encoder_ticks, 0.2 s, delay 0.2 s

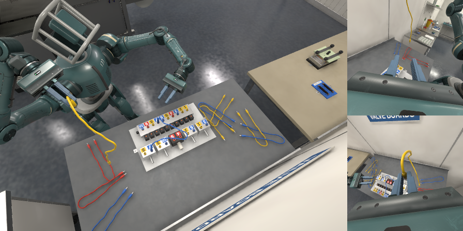R joints 147 50 -74 96 -88 108 48, 380 -265 1489, 82 -3 -57, -4 -100 0, 11. L joints 108 35 -100 73 -9 62 -75, 534 28 1248, -9 -95 -30, -100 10 0, 32. Torso joints 429. Base. Camera 814 -380 1955, -24 44 -87, 87 50 1
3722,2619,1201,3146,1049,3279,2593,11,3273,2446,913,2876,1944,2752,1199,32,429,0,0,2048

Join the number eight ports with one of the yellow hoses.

3722,2619,1201,3146,1049,3279,2593,0,3296,2384,892,2957,1898,2613,1270,32,429,0,0,2048
